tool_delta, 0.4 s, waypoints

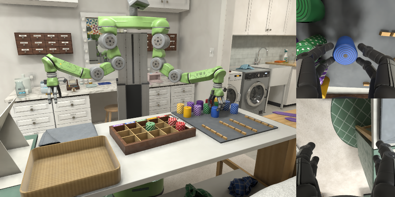R -634 358 1290, 0 100 0, 22 0 -98, 126, tips 18 -74 147, 18 74 147, -18 74 147, -18 -74 147. L 481 455 1351, 0 100 0, 44 0 -90, 51, tips 18 33 147, 18 -33 147, -18 -33 147, -18 33 147. Base. Camera 535, 0 27 96, 100 1 0

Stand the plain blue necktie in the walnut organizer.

R500500500500500500500t500500500i500500500m500500500r500500500 L500500500500500500474t500491500i500508500m500508500r500491500 B500500500
